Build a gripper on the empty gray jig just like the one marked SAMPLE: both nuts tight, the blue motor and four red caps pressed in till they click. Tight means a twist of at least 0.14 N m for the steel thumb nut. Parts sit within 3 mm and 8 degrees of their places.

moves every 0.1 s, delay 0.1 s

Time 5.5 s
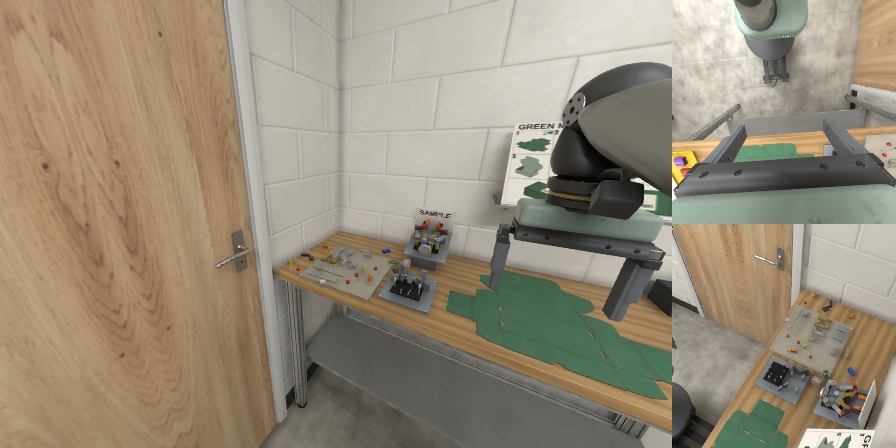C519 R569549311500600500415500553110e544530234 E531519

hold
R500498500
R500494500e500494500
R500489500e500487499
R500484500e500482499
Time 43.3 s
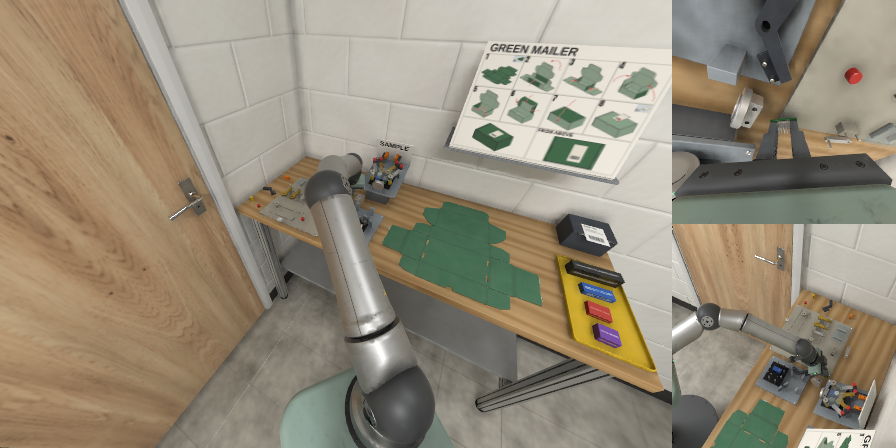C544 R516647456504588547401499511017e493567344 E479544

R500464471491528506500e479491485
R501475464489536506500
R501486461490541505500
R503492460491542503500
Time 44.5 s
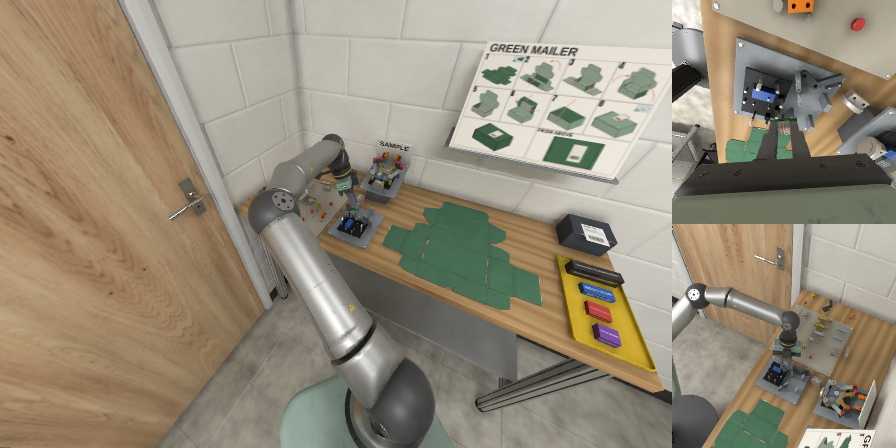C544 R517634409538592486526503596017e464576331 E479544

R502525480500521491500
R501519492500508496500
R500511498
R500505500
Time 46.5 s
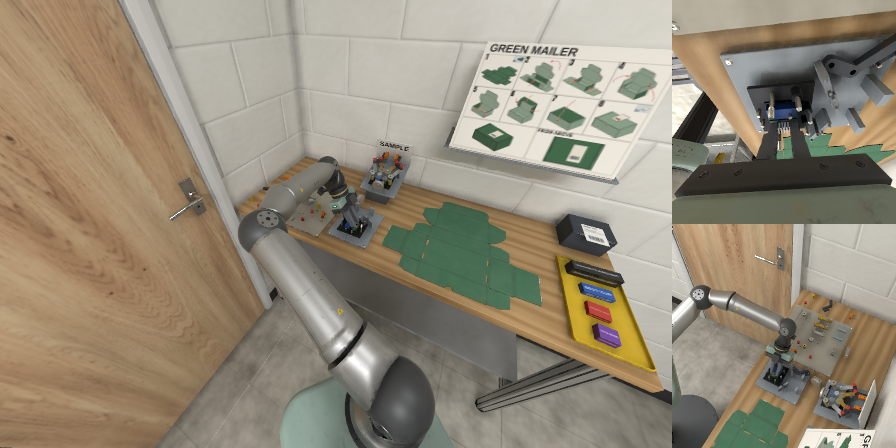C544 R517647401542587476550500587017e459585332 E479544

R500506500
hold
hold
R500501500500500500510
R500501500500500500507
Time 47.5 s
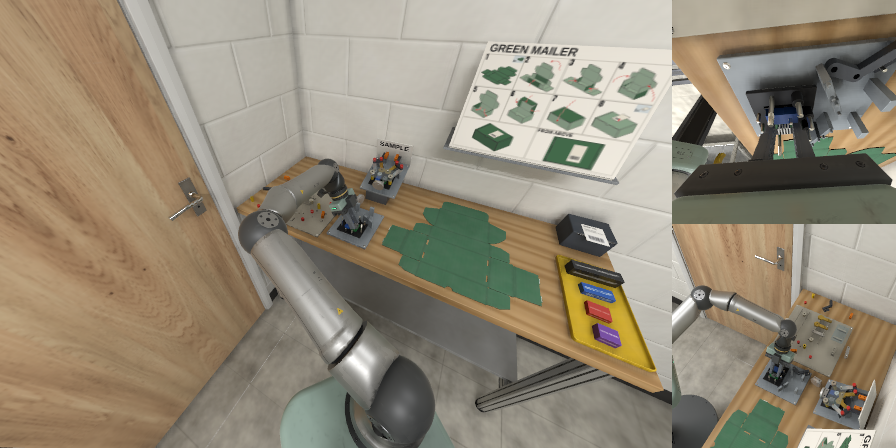C544 R517648401543587476550500587024e459585332 E479544

R500484501
R500472505500496502500
R501464510499491505515e512480501
R503463521497482509500e521477506
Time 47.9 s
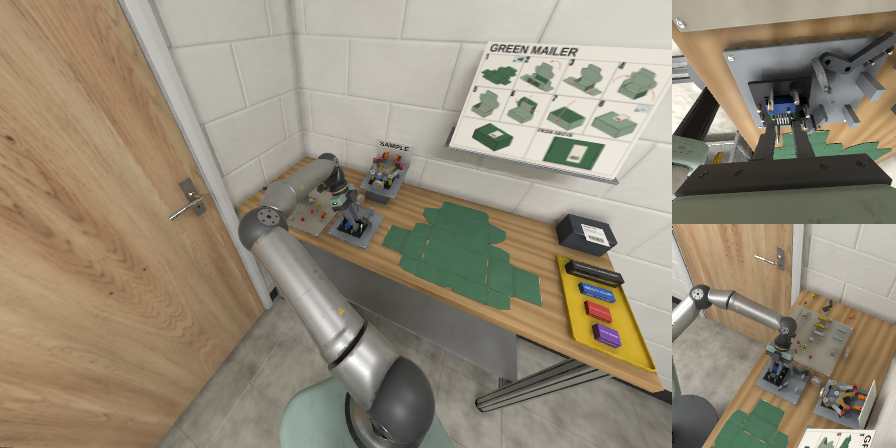C544 R517639403542588478546501589024e462579331 E479544

R504470533496472513500e531476512
R506481538497466514500e534480515
R506491539498464514500e534487516
R504498540499463512500
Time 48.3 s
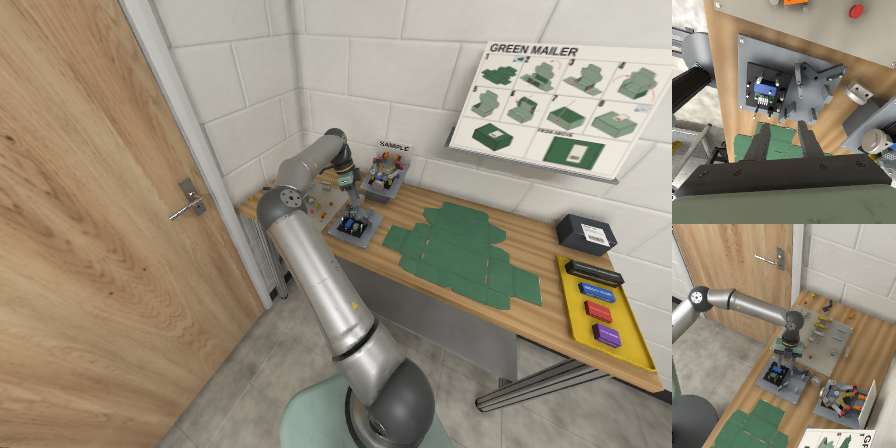C544 R519628417532594489503510599039e476571337 E479544

R505503541500462511500
R505509542502462510500
R506515542503464508500
R506524536504470506500
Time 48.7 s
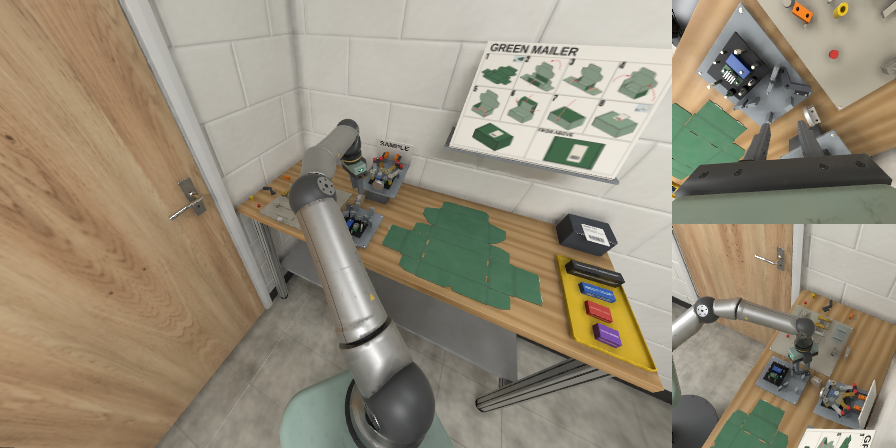C544 R522629435518598504448506585039e491572345 E479544

R506531529503478504500
R505528517502488502500
R503519508501496501500
R500509502
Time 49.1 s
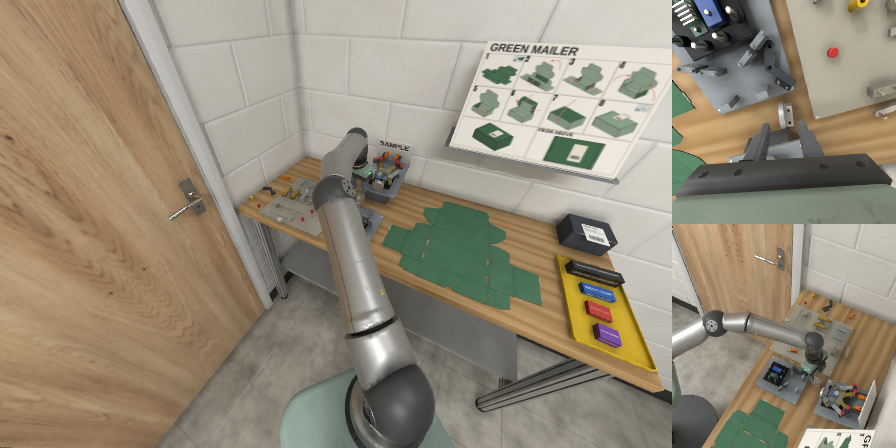C544 R524640445511599511426501568039e497577350 E479544

R500505501
hold
hold
hold
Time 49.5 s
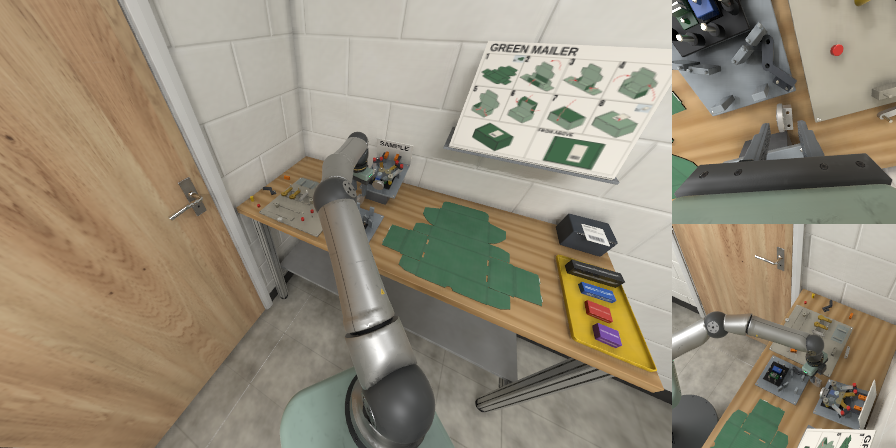C544 R524642445511599512426500568039e497578351 E479544

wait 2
R500508501500499500500
R501516502
R501519502e496510503
R501517502
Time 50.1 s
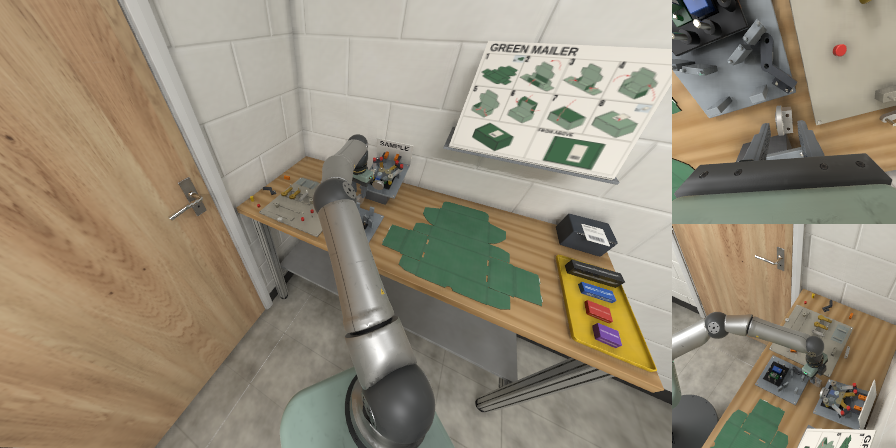C544 R525647446511599512426500567039e497580352 E479544

R501510501
hold
hold
R500500500500500500461
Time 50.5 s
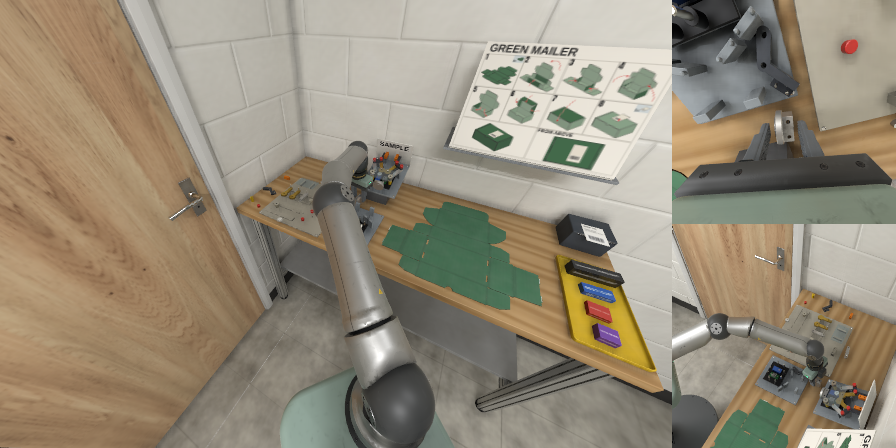C544 R525650446511599512426500567039e496582352 E479544

hold
R500500500
hold
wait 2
R500492500
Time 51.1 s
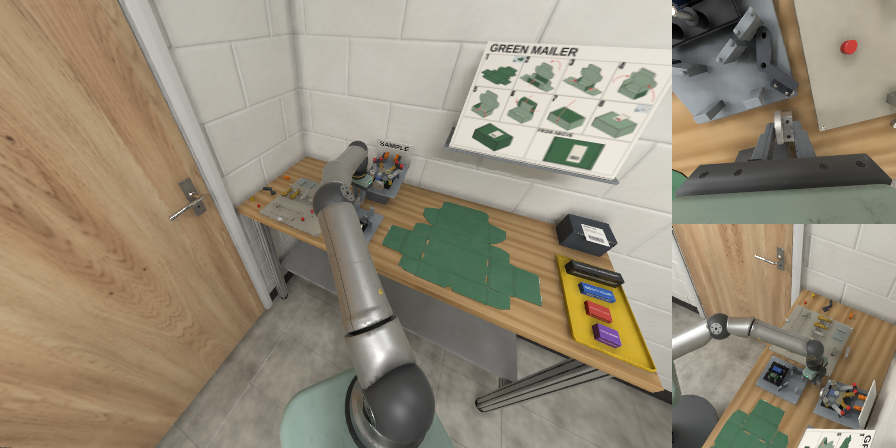C544 R525650446511599512426500567025e497582352 E479544

R499482497500501500500
R496470488501508501500
R492463477500516503500
R489466463500526505500
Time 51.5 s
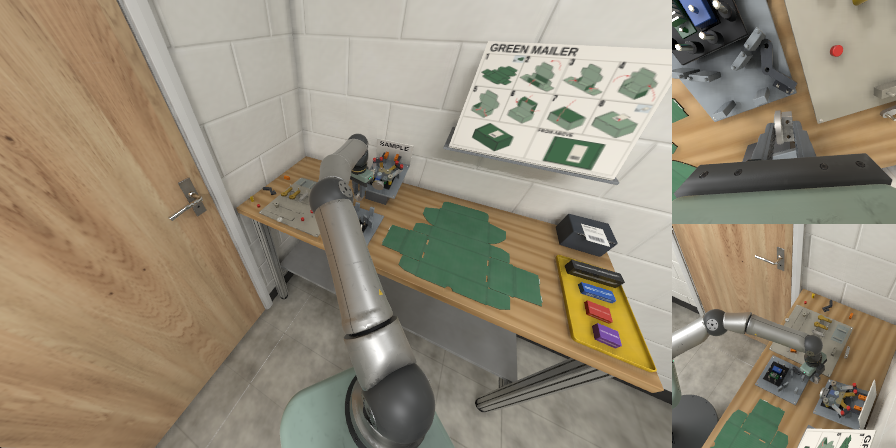C544 R523639441510599511434498576025e494573347 E479544

R487476453500535506500e471467467
R485486446499540506500e468472464
R485494444498542507500e469476464
R486500444498542506500
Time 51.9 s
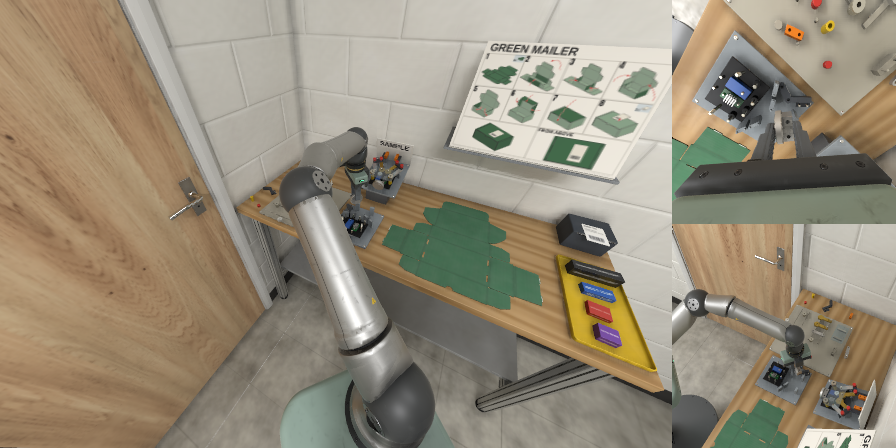C544 R517632419505600507487494599025e480560332 E479544

R485505445497542505500
R486514449496539504500
R489520457497533503500
R493521474498521502500e484505489
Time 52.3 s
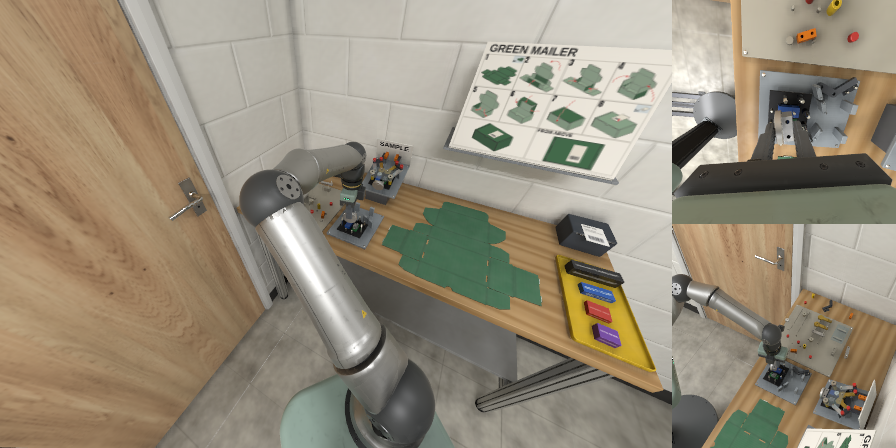C544 R511637397501600501543498590025e470555319 E479544

R497517489499509501500
R500511498
hold
R500501500
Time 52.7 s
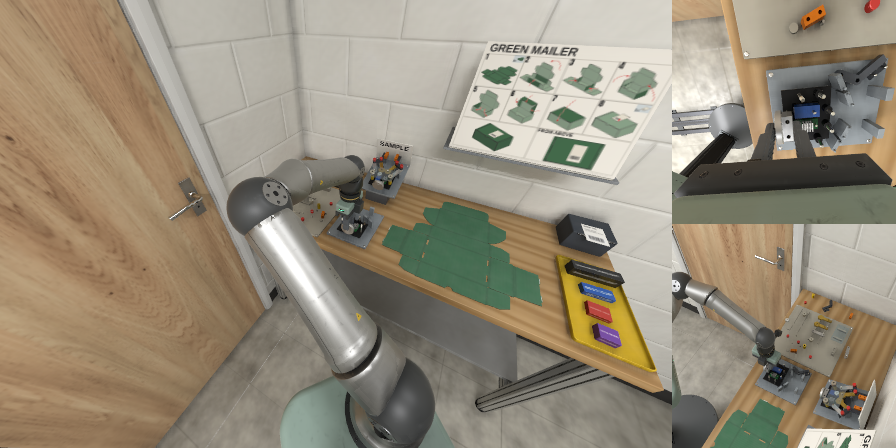C544 R510642394500600500550500587025e467557319 E479544

hold
hold
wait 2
R500502500
R500504500499500499500
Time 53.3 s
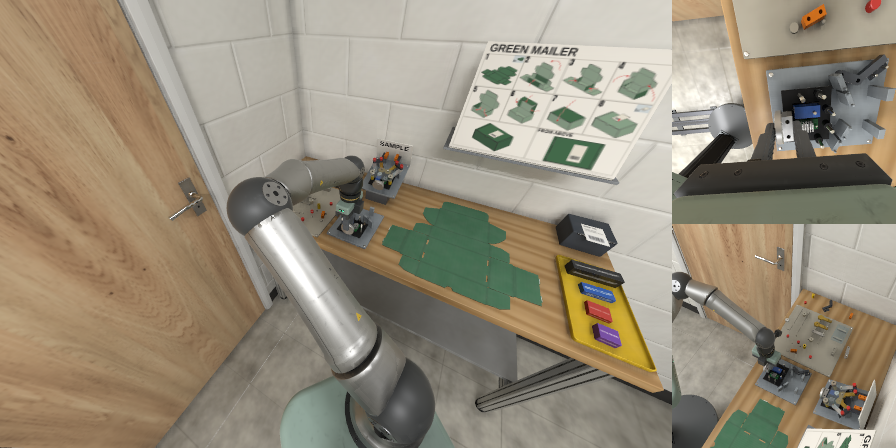C544 R510643394500600500550500587025e467557319 E479544

R500506500
R500506500
R500504500
hold
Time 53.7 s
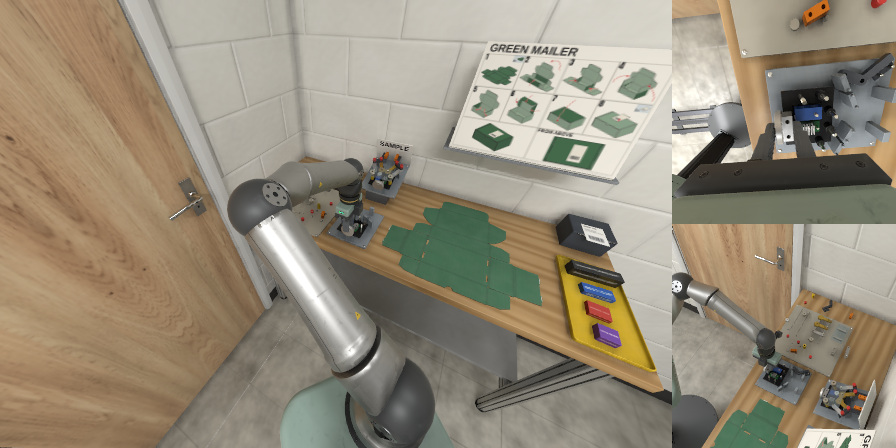C544 R510645394501600500550500587025e467559320 E479544

hold
hold
R500505500
R500509500
hold
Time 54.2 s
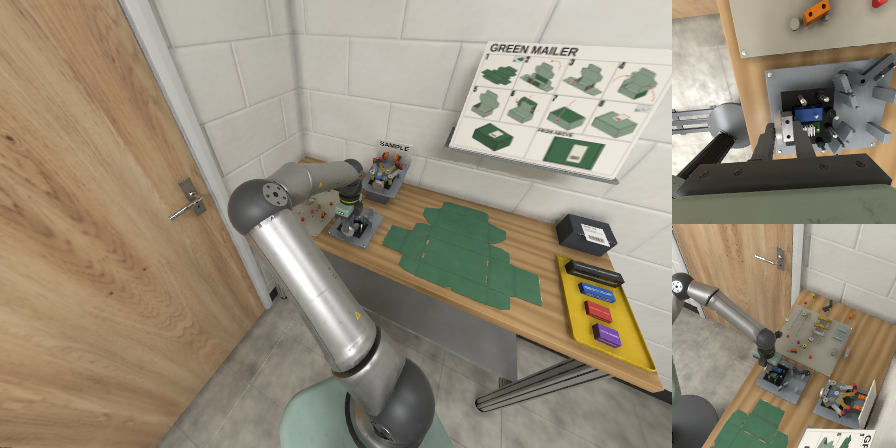C544 R510647394501600500550500587025e467559320 E479544

R500502500
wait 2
R500502500500500500510
R500502500500500500507
hold
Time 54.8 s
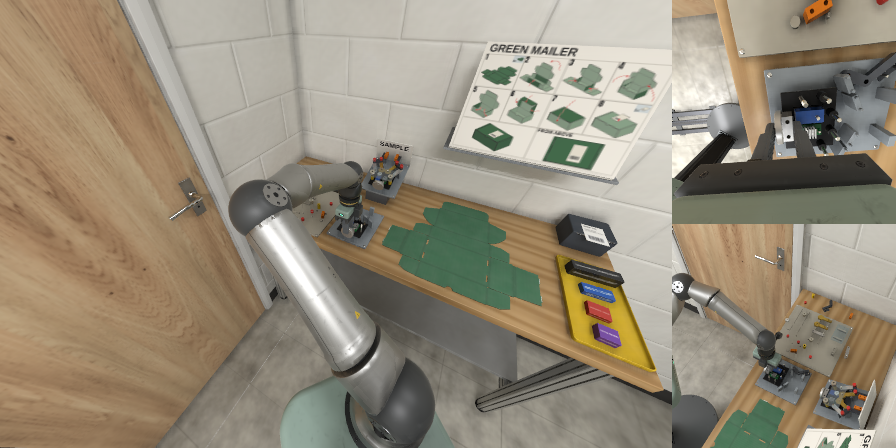C544 R510647394501600500550500587035e467559320 E479544

hold
hold
hold
R500493500
R498483501500501501500
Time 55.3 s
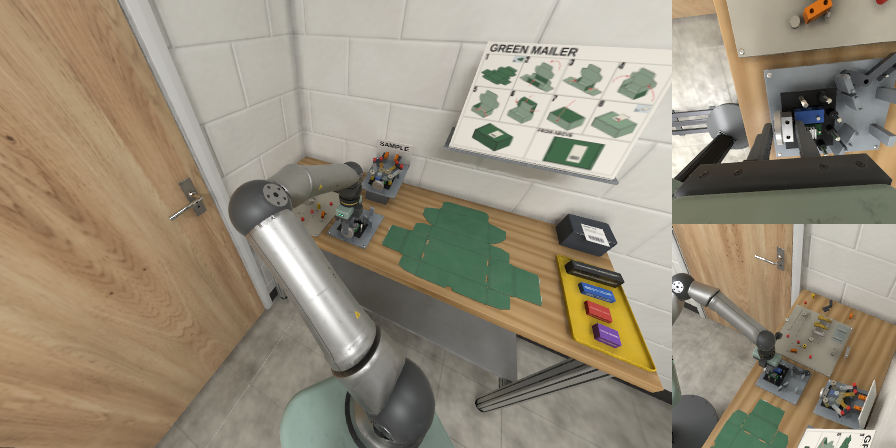C544 R510646394501600500550500587032e467559320 E479544

R491470510502502503500
R482464522505502505487
R473468533508503508500e506496502
R466477541509504510500
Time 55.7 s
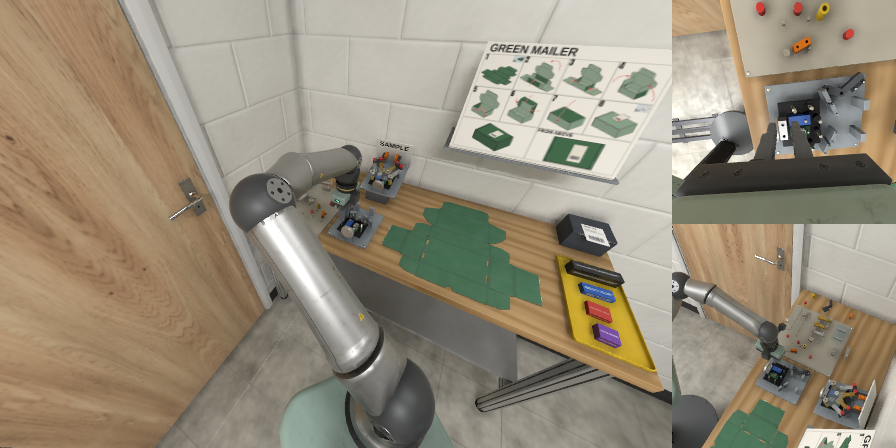C544 R502632403493600507553498585019e469555319 E479544

R461486546510505511500
R460492547511505512500
R460496547511505513500e505512517
R460497548510505514500e504516519
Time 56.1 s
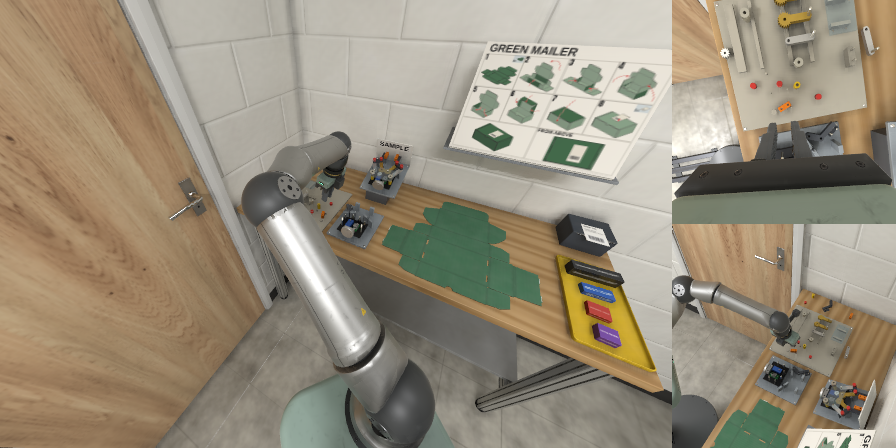C544 R486628424478595523560495580019e472559325 E479544

R460499549510505513500
R459500548511504513500
R459502548511504514500
R461504547510504514500e507526523
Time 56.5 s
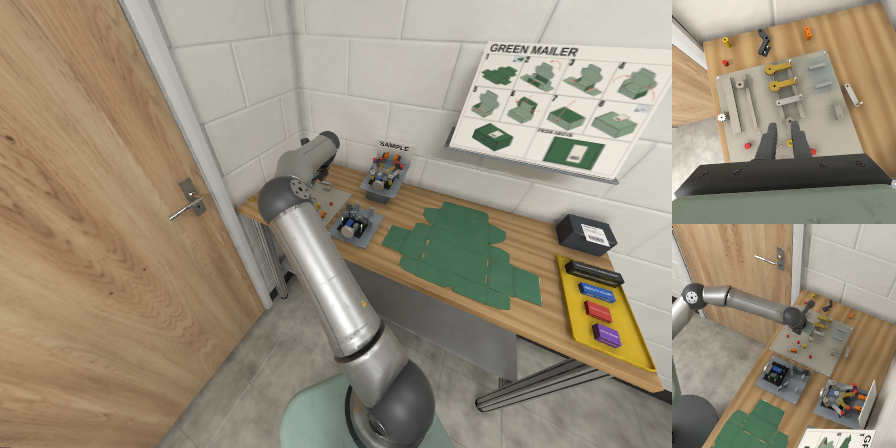C544 R468628445462584538566496575019e475567334 E479544

R461508546509504513500e507531524
R462513544508504512500e508535525
R467521540507503511500
R472529533506502508500
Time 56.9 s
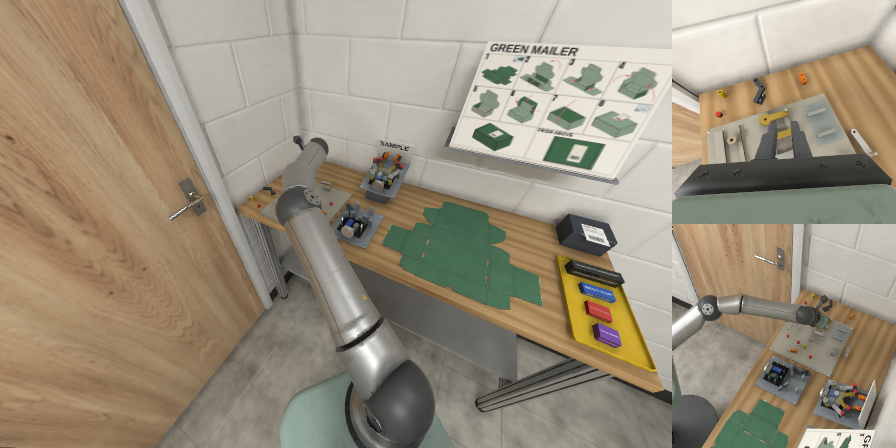C544 R452633464451572549570499571019e479583345 E479544

R482527521504502505500
R491519510
R498510504
R499506501
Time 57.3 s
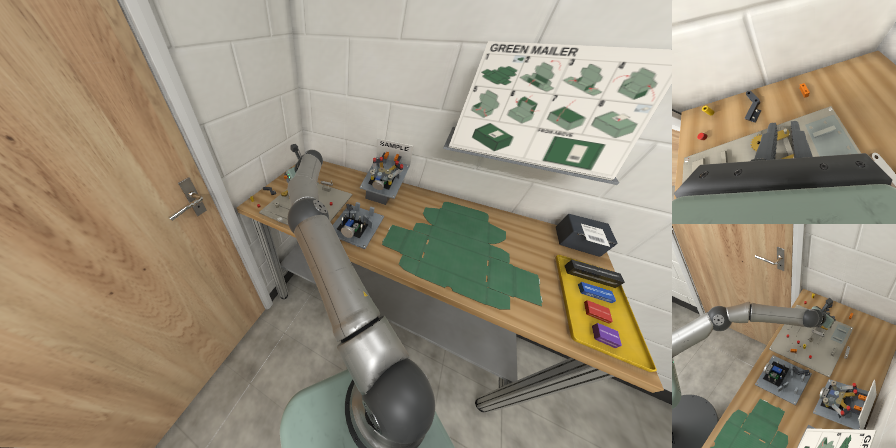C544 R447642470449568552571500570019e481592349 E479544

hold
hold
hold
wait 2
R498508502
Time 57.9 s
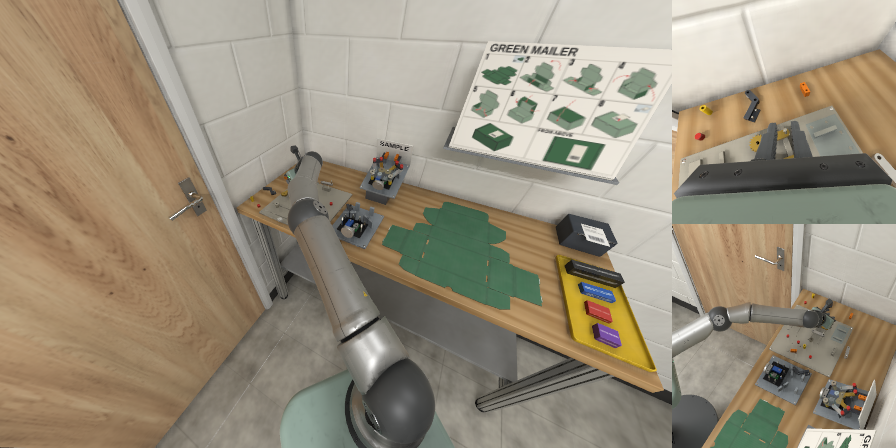C544 R447642470449568552571500570019e481592349 E479544

R496516504
R496520505
R496517505
R498510503
